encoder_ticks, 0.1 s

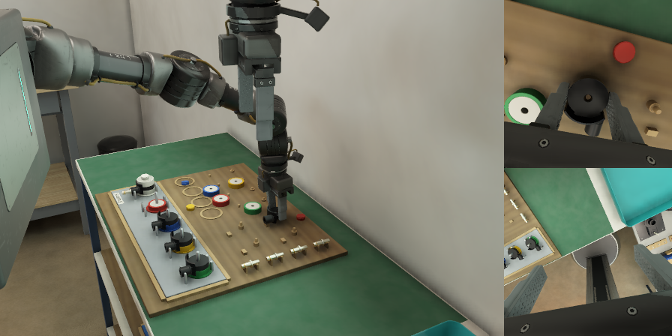R joints 151 -4 -135 103 -29 50 -160, 456 -31 1308, 0 0 -100, 0 -100 0, 110. L joints 73 31 -111 37 -56 11 -62, 622 469 858, 7 2 -100, 26 -97 0, 47. Torso joints 871. Base. Camera 317 -689 1539, 18 89 -42, 98 -21 -1
3764,2008,516,3219,1722,2614,226,110,2878,2406,789,2469,1411,2178,1338,47,871,0,0,2048

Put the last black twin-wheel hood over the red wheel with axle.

3764,2008,517,3221,1722,2614,227,110,2899,2437,803,2531,1393,2150,1352,34,871,0,0,2048
